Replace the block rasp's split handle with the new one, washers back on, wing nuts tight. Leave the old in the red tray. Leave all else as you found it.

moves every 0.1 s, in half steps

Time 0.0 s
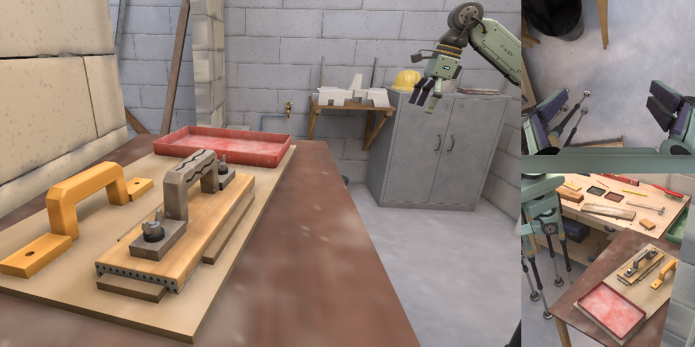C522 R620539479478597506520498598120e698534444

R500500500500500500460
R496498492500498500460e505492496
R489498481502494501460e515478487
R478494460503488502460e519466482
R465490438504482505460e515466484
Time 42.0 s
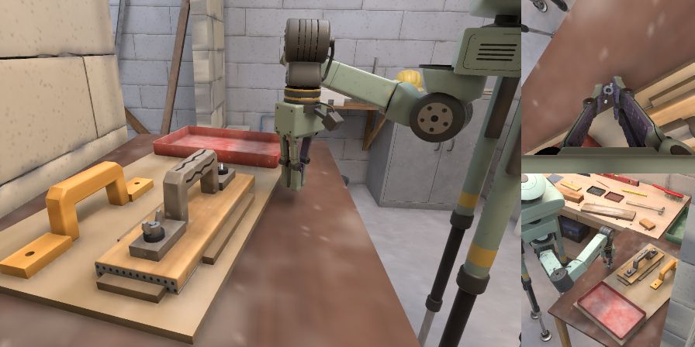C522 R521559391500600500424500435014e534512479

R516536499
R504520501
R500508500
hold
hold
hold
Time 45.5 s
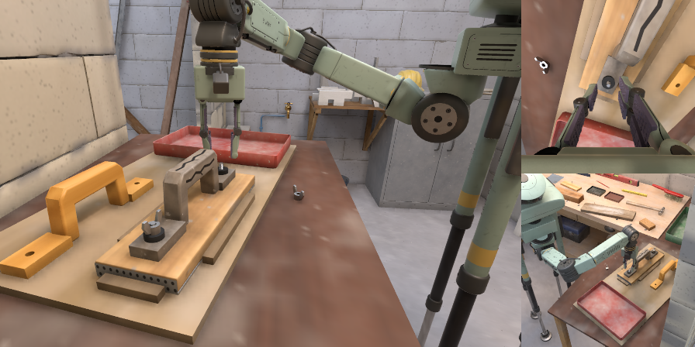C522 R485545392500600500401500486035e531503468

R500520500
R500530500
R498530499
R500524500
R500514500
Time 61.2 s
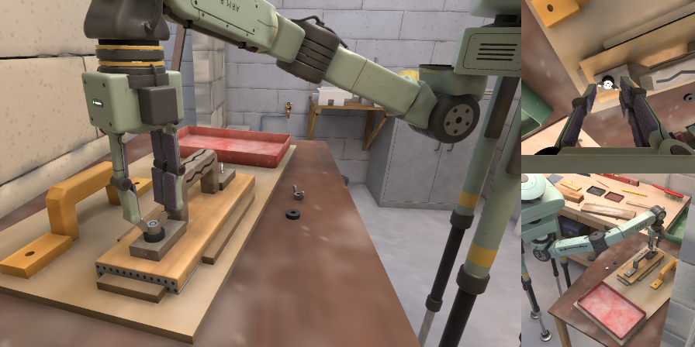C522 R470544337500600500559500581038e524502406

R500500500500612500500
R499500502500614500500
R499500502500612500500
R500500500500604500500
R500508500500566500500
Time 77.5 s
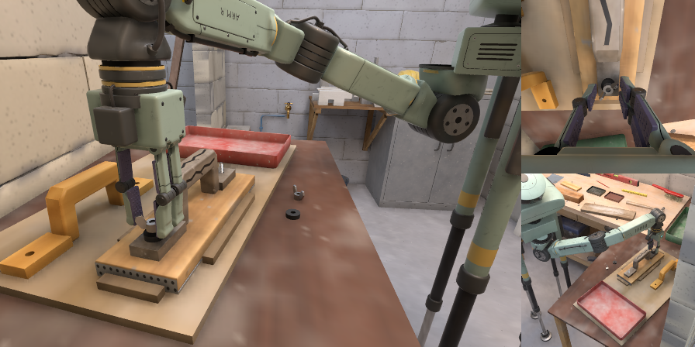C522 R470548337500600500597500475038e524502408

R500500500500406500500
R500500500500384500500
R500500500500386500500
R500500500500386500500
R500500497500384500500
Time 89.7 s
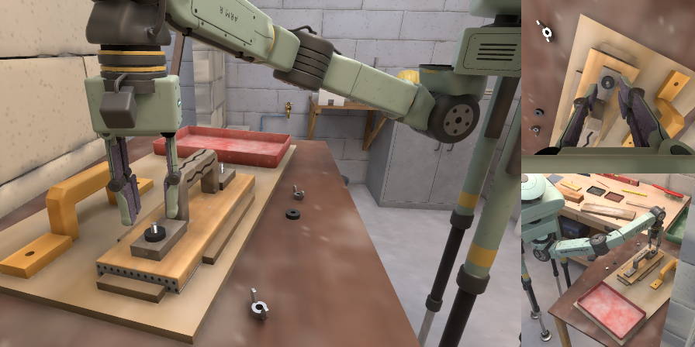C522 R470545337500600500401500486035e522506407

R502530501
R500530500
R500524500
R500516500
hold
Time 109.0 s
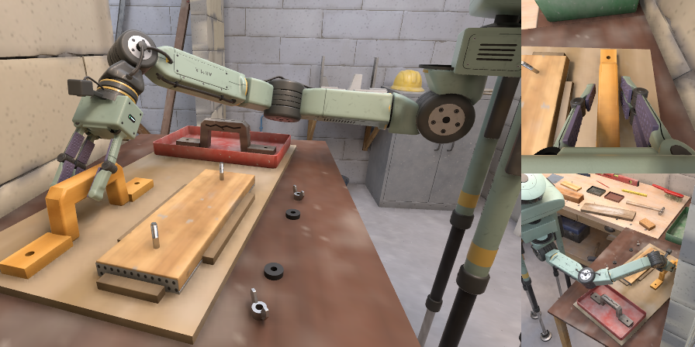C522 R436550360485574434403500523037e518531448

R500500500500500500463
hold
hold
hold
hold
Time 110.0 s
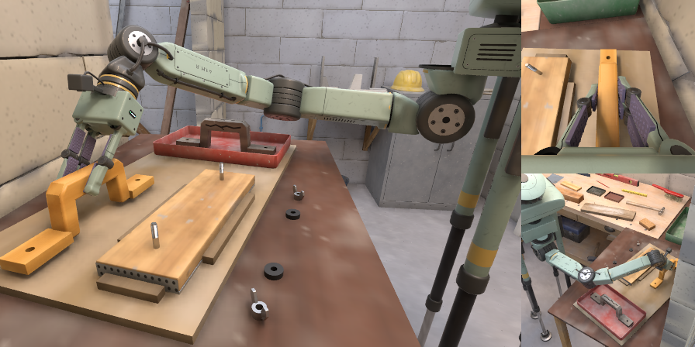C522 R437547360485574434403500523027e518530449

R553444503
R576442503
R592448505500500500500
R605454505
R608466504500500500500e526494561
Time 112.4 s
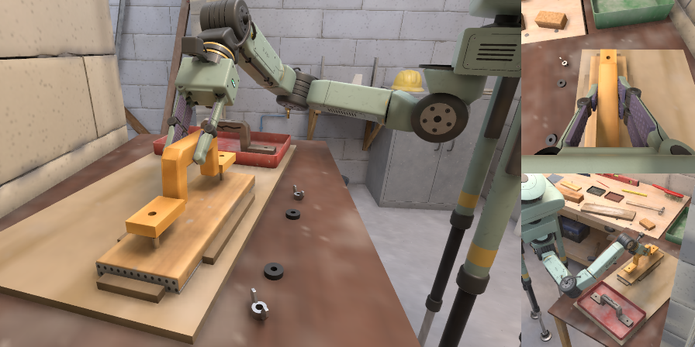C522 R477536361483574435403500526027e527528473

hold
hold
R499506502
R499514502
R499520502500498500500
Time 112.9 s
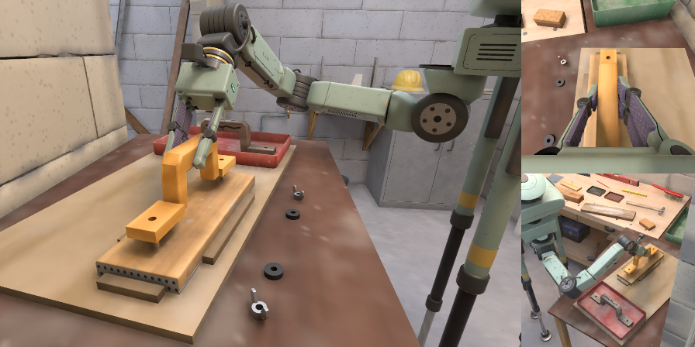C522 R476538361483574435403501526027e528529474

R500520500
R500516500
R502510501
hold
hold
hold
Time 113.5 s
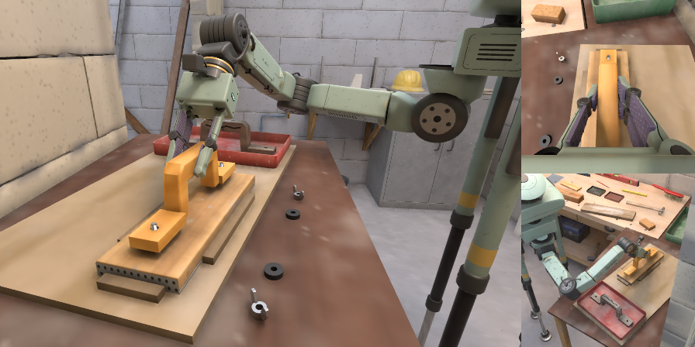C522 R477541362484574434403500525027e528531474

R500504500
R500508500
R500514500
R500514500
R500510500
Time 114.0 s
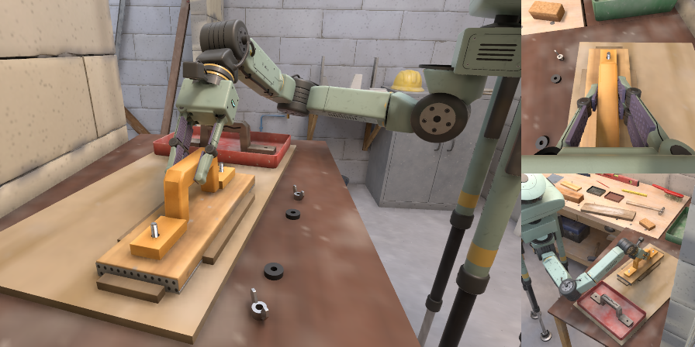C522 R477544361484574434403501525027e528532475

R500506500
hold
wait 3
R500500500500500500523
hold
hold
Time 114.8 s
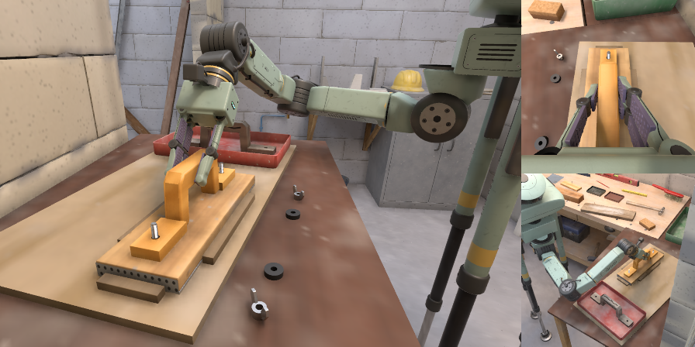C522 R477544361484574434403501525029e528533475

hold
hold
hold
R500496500500500500490
R500488500
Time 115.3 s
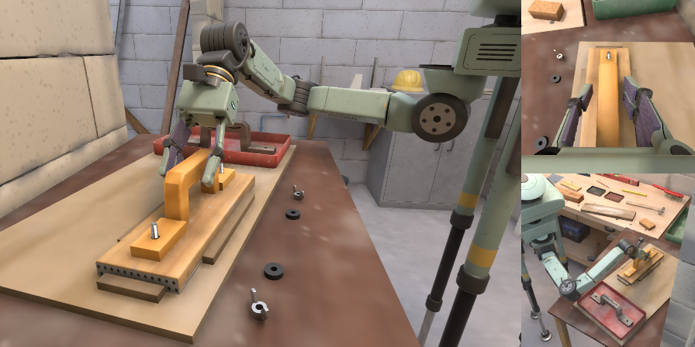C522 R477544361484574434403501525050e528533475

R500470500
R500446500
R506428495504498501500
R515418487512496501500
R535426471524492501500
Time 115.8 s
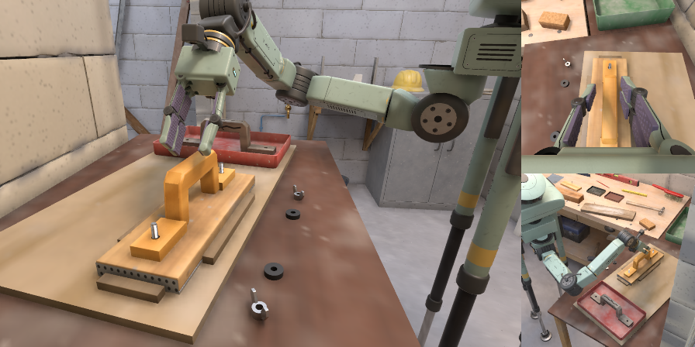C522 R478530360484576437403499524040e527522471

R555448454539484502500
R572484439550478501500
R578526434554476499500
R576560437552476497500
R568582444548476497500
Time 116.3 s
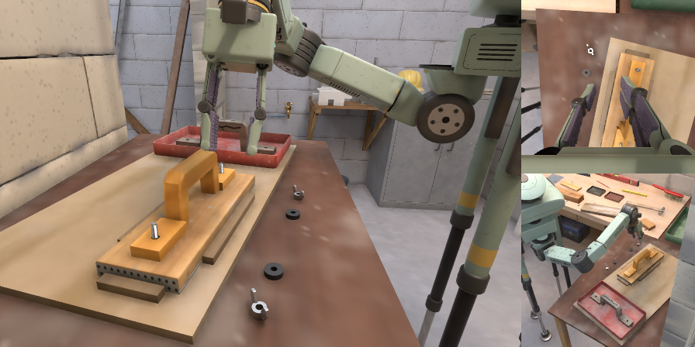C522 R496529346493596471400494503040e523501445

R559598452540478493500e483510404
R549606462532484494500e483528421
R538600471525488494500
R526576480515492497500
R514554488510494497500
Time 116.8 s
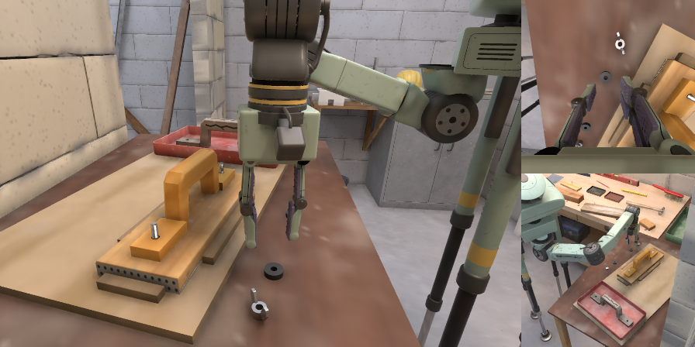C522 R508554336500600499401500488040e520506426

R505528496
hold
R500502500
hold
hold
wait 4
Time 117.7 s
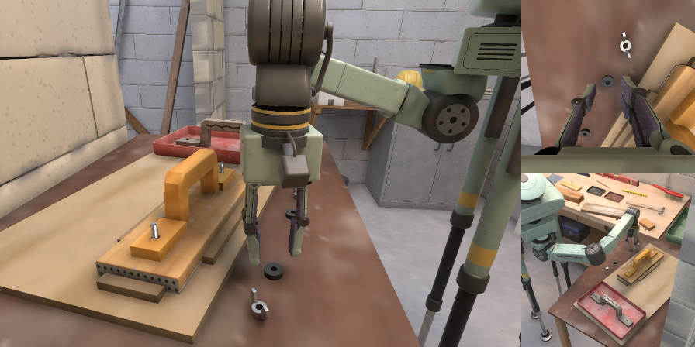C522 R508558336500600500401500487040e519508425

R503510500
R503522500
R500530500
R500532500
R500526500
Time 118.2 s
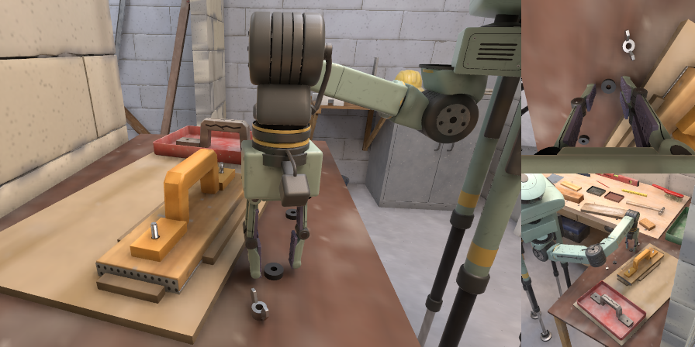C522 R509563336500600500401500487040e518510425

R500516500
hold
hold
R500500500500500500460
hold
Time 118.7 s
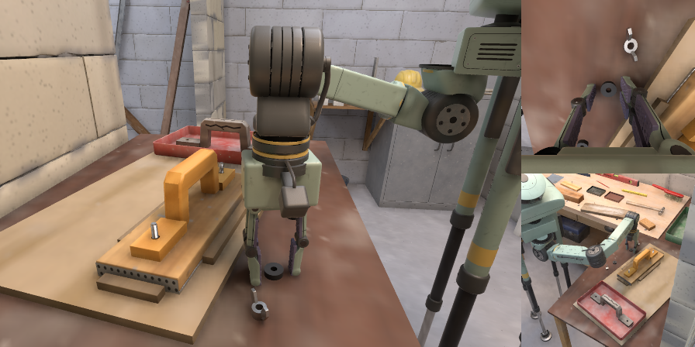C522 R509565336500600500401500487040e518511425

hold
hold
hold
hold
hold
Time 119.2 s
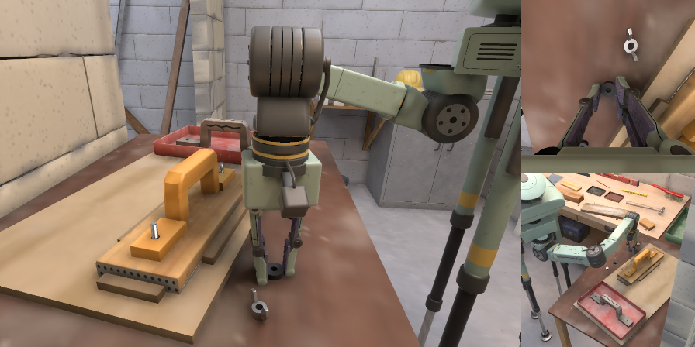C522 R509565336500600500401500487024e518511425

hold
hold
hold
R500492500
R497484500
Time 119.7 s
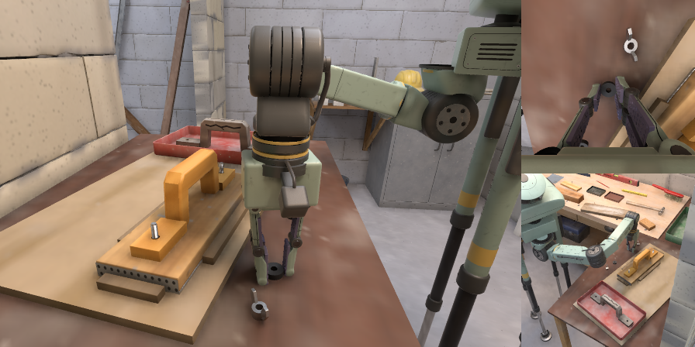C522 R509565336500600500401500487023e518511425

R487468500500504500500
R474454500500510500500
R452442501500520500500
R432440500500528500500
R413442501500534500500
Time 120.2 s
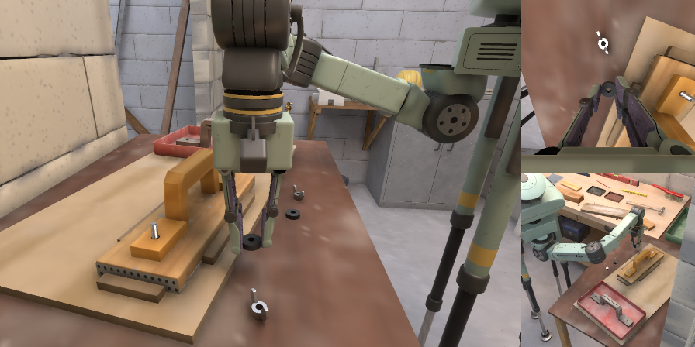C522 R501554336501600500400501497023e520506422

R405450502500538503500
R399462503500540503500
R403476501500538503500
R419490501500532503500
R442502501500524503500
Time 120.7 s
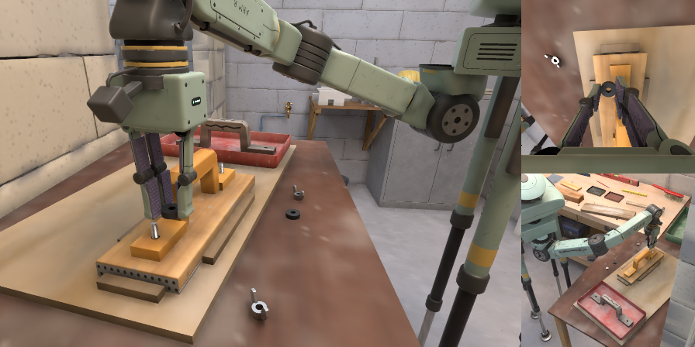C522 R475544336501600500405501533023e522504410

R466508502500512503500
R484508501
hold
hold
R500500500500502500500
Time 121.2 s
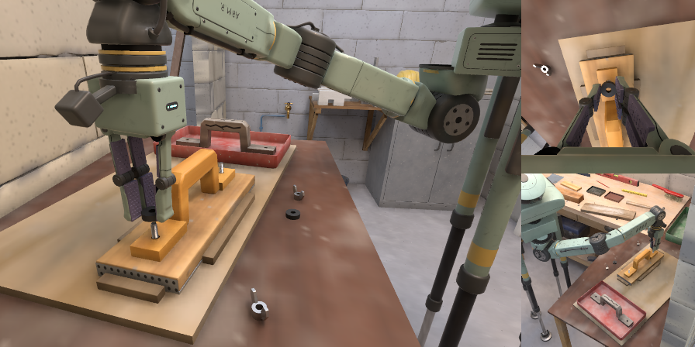C522 R470545336500600500407500538023e523505407

hold
hold
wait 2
R500502500
hold
R500506500
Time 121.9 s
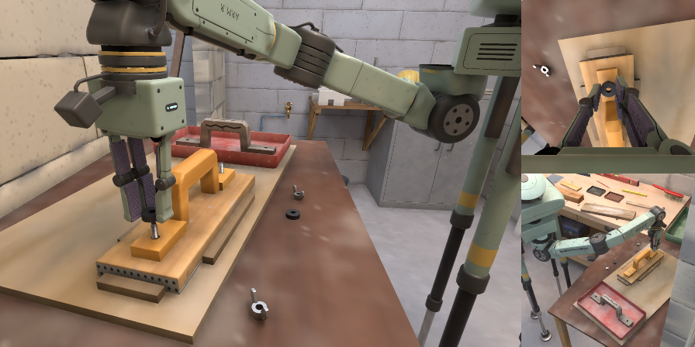C522 R470545336500600500408500538023e523505407

R500508500
R500510500
R500510500
R500512500
R500512500
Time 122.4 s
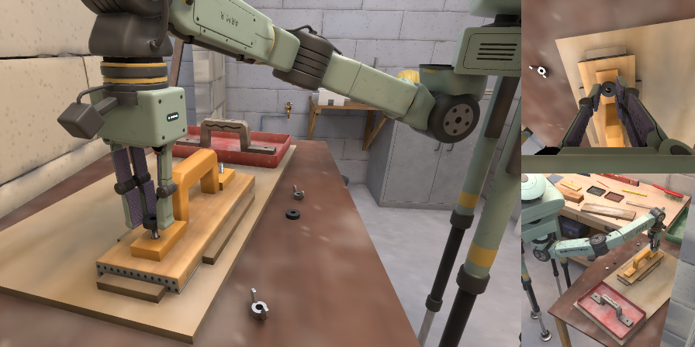C522 R470547337500600500408500538023e522506408

R500512500
R500512500
R500512500
R500512500
R500512500
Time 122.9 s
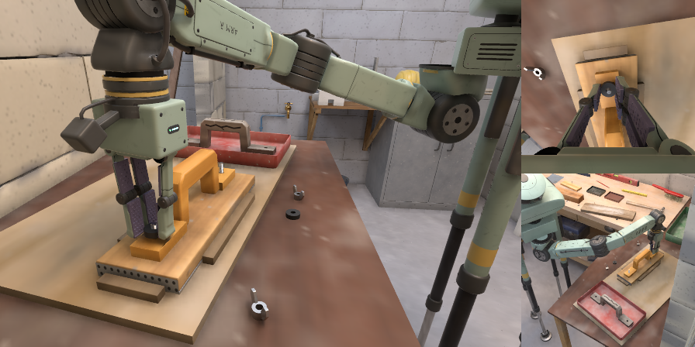C522 R470551336500600500408500538023e521507409

R500512500
R500508500
hold
hold
R500500500500500500510
hold
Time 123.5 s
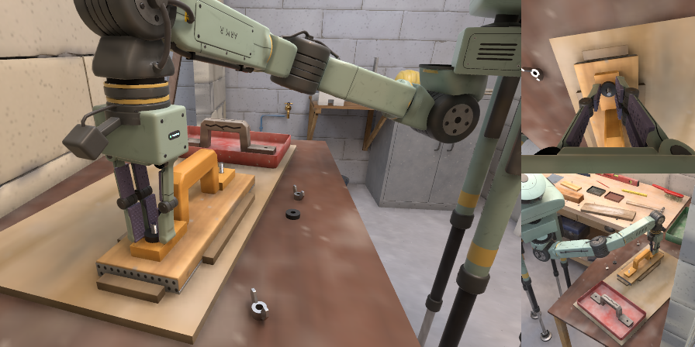C522 R470552336500600500408500538023e521508409

hold
hold
R500500500500500500506
R500494500
R500482500
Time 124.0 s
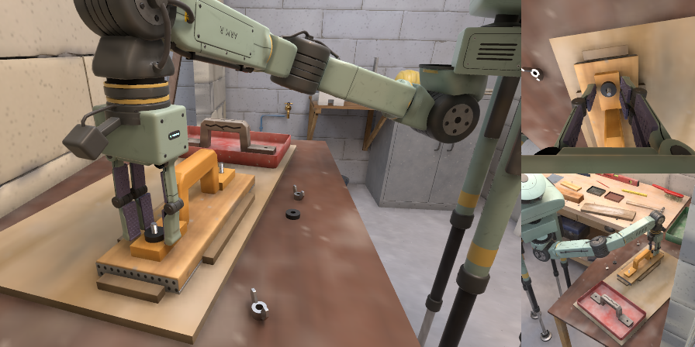C522 R470552337500600500408500538040e521508409

R500460500
R502440501
R511428509
R524426518500498500500
R546438535
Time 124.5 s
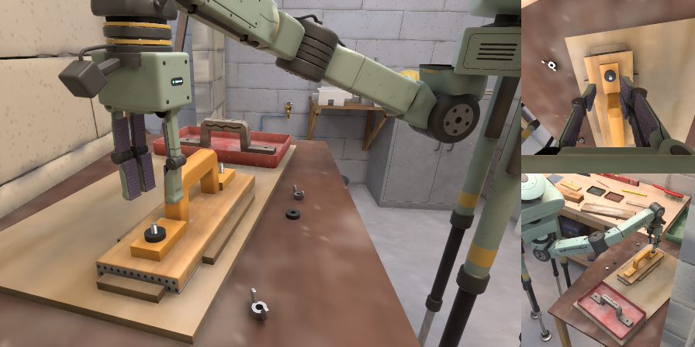C522 R473537338500600500407500538040e524501409

R567456551500496500500
R583482566
R592504573500496497500
R592524573500496497500
R594538572501496498500
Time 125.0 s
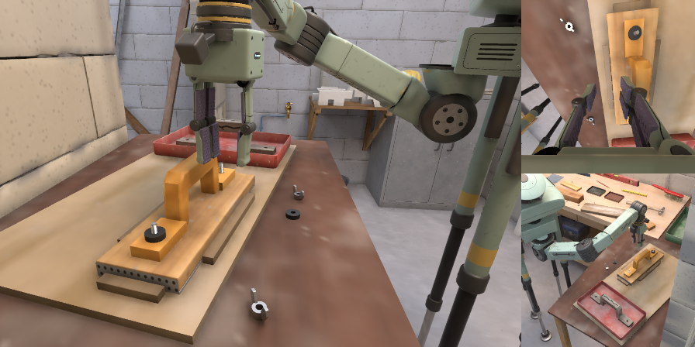C522 R494533355499600499406499535040e524495437

R589552568501496498500
R582562563501496496500
R576572559
R565576550500498497500
R549568538
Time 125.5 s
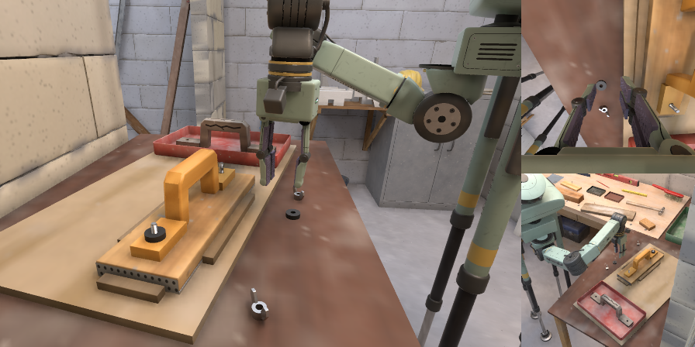C522 R514550371499600500405499532040e528500460

R532552524500498497500e501530528
R514534511
R505518504
R500506500
hold
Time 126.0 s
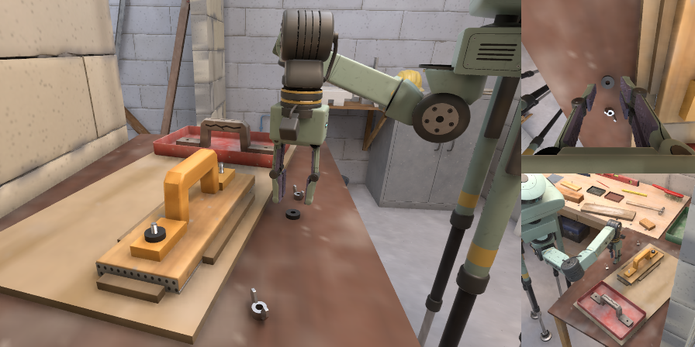C522 R518558374500600500405500531040e528504464

hold
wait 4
R501510498
R503520500
R503530500
R500532500
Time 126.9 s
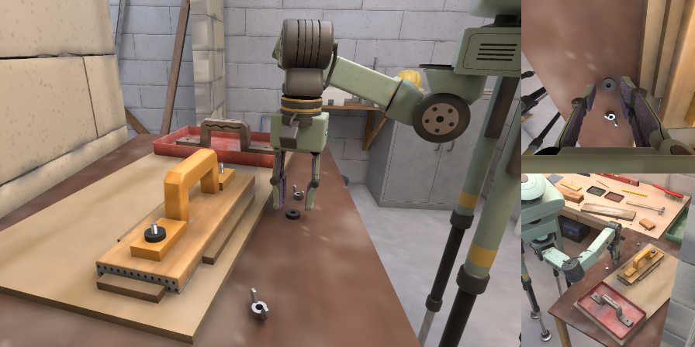C522 R519561374500600500405500531040e527506464

R500524500
R500514500
R500506500
hold
hold
R500500500500500500460
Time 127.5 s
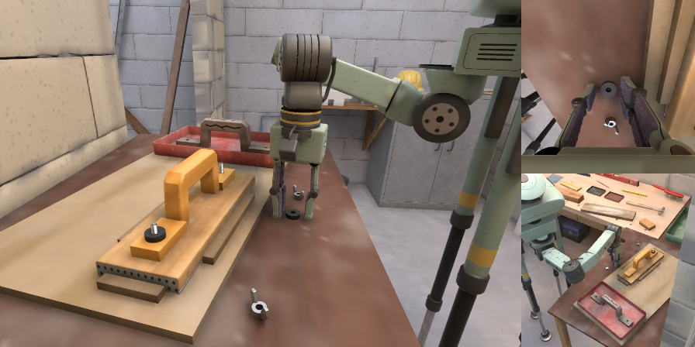C522 R519565374500600500405500531040e527507464

hold
hold
hold
hold
hold
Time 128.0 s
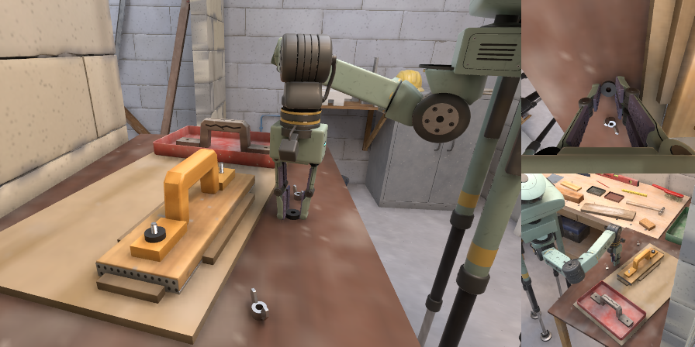C522 R519565374500600500405500531024e527507464

hold
hold
hold
hold
R500494500
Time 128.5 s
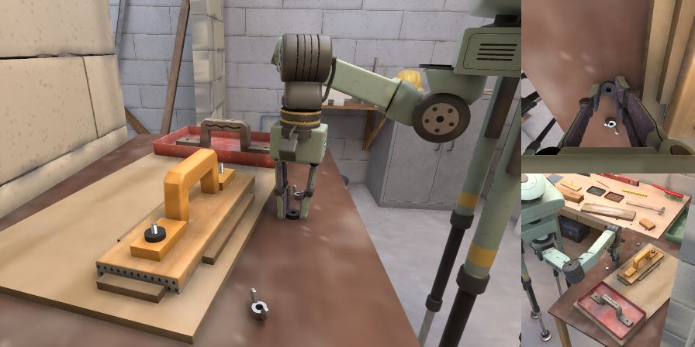C522 R519565374500600500405500531023e527507464

R497484500
R489468504500508500500
R476454512500518500500
R456442524500532500500
R439438534502546501500
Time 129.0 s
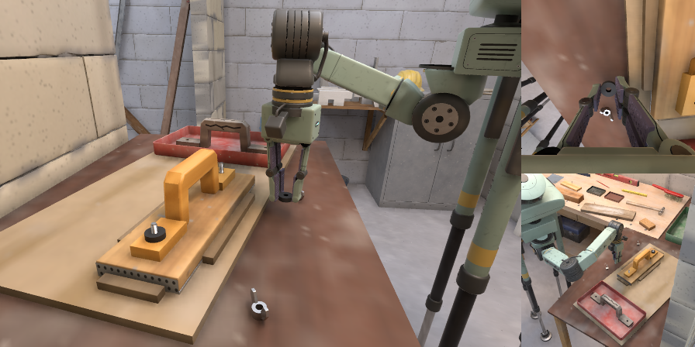C522 R514556376500600500410500543023e529503465

R423442541502558501500
R416450547500564500500
R409462549500568500500
R412476549500564500500
R431490538502552501500
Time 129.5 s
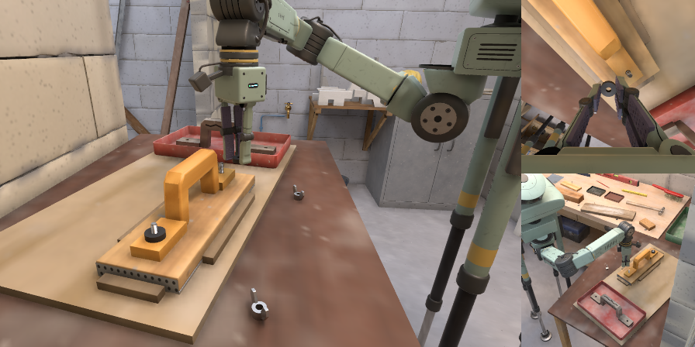C522 R492544388501600500447501585023e533496467

R449502527502538501500
R471506515500522503500
R488508506
hold
R501502498500500500500
